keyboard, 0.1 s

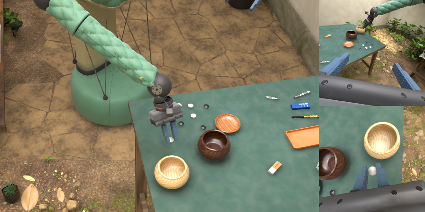R 93 1391 1139, 24 87 -43, -88 0 -48, 21. L 389 1230 1763, -53 34 -78, -81 4 58, 110. Camera 1499, 3 73 68, 100 -4 0

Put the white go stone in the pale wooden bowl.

R> d1 s21 i1 e1 j1 x3
